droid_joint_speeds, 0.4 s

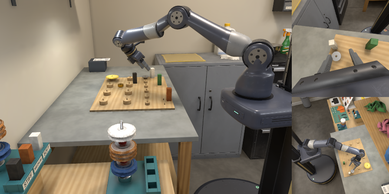R joints 35 72 31 -33 100 -56, 465 -432 988, -60 -24 -77, -37 93 0, 57. Torso joints 566. Base. Camera 653 862 1302, -14 -92 -36, -99 15 -2

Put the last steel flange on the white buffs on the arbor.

[0.09, 0.21, -0.32, -0.04, 0.07, -0.12, 0.49, 0.000, 0.000, 0.000, 0.000]
